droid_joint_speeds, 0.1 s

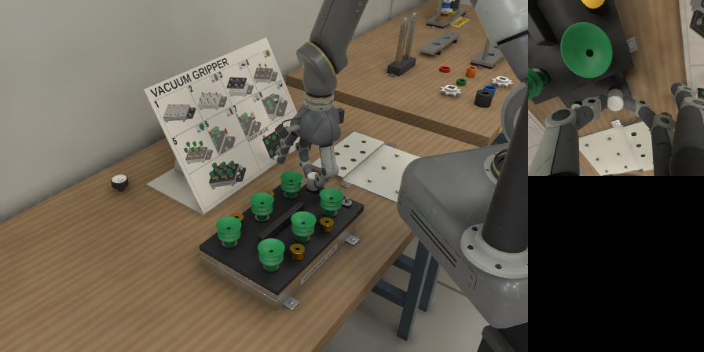R joints -25 36 -3 121 -2 26 1, 474 174 867, 0 0 -100, 98 19 0, 22, tips 0 -25 175, 30 99 174, 0 21 177, -30 95 176. Torso joints 818. Base. Camera -410 556 1510, 79 -24 -56, -28 -96 0

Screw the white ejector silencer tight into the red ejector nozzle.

[-0.01, 0.00, 0.00, 0.00, 0.00, 0.00, 0.01, 0.95, 0.000, 0.000, 0.000, 0.000, 0.000, 0.000, 0.000, 0.000, 0.000, 0.000, 0.000, 0.000, 0.000, 0.000, 0.000, 0.00]
